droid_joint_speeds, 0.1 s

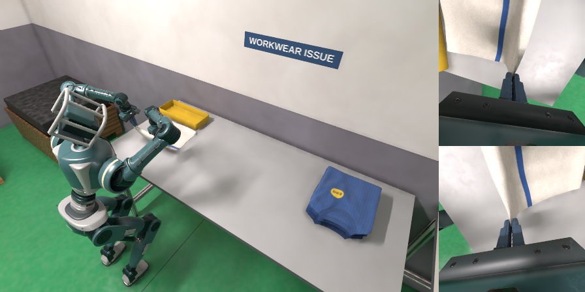R joints 133 29 -116 109 115 -74 -20, 427 -102 957, 17 -1 -98, 98 -1 17, 4. L joints 133 39 -116 114 110 -75 -23, 425 145 957, 20 -1 -98, -98 0 -20, 4. Torso joints 259. Base. Camera -340 -1067 1923, 62 43 -66, 58 -82 0

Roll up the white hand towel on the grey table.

[-0.14, 0.03, 0.00, 0.10, 0.13, -0.02, 0.03, 0.95, -0.13, 0.02, -0.02, 0.11, 0.11, -0.04, 0.05, 1.00, 0.000, 0.000, 0.000, 0.00]
